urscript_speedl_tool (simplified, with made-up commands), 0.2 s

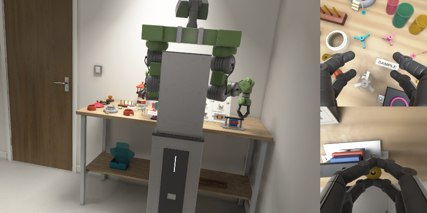R 660 444 1807, 0 100 0, 97 0 -24, 0, tips 21 0 143, 18 8 147, -18 2 143, -18 -4 144. L -65 395 2027, -6 84 54, 100 3 6, 64, tips 18 40 147, 18 -40 146, -18 -40 146, -18 40 147. Base. Camera 544, 2 22 97, 100 -8 0

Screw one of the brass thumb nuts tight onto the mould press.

right: speedl(in_tool([-0.002, -0.001, 0.004, -0.01, 0.00, 2.01]), a=5)
right: rq_move(254)
right: set_thumb([0.000, 0.000, 0.000])
right: set_index([0.000, 0.000, 0.000])
right: set_middle([0.000, 0.000, 0.000])
right: set_ring([0.000, 0.000, 0.000])
left: speedl(in_tool([0.000, -0.002, 0.000, 0.00, 0.00, 0.00]), a=5)
left: rq_move(124)
left: set_thumb([0.000, 0.000, 0.000])
left: set_index([0.000, 0.000, 0.000])
left: set_middle([0.000, 0.000, 0.000])
left: set_ring([0.000, 0.000, 0.000])
set_base([0.000, 0.000, 0.00])
